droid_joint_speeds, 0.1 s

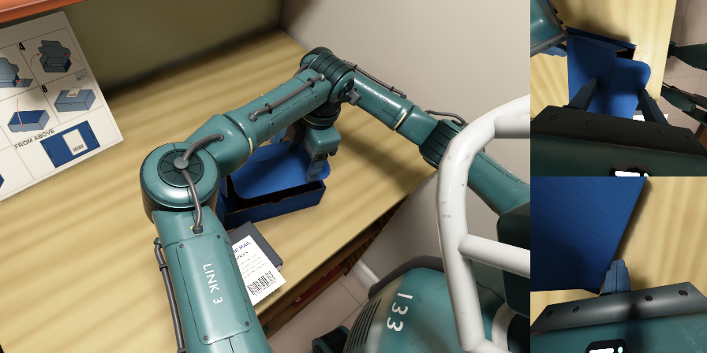R joints 64 24 -56 61 75 -89 -88, 584 -143 66, -2 32 -95, 89 44 14, 0. L joints 94 -5 -92 71 95 -90 -23, 449 -102 166, 0 0 -100, -99 15 0, 72. Torso joints 378. Base. Camera 113 270 758, 45 -39 -80, -50 -85 13

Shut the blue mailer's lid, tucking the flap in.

[0.00, 0.00, 0.00, 0.04, 0.00, -0.02, 0.03, 0.96, 0.00, 0.00, 0.00, 0.00, 0.00, 0.00, 0.00, 0.35, 0.000, 0.000, 0.000, 0.00]
